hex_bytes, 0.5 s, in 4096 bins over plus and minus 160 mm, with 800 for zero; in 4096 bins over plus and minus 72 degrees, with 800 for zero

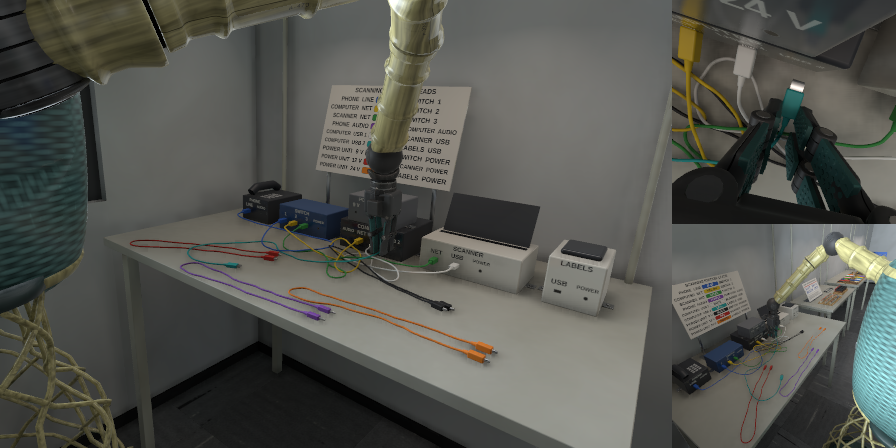R 132 347 1050, 5 100 8, 79 0 -61, 16. Base. Camera 1188, 1 27 96, 100 -4 0

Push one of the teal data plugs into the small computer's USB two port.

2A4A1D6F4800800800FF37FC8007FE
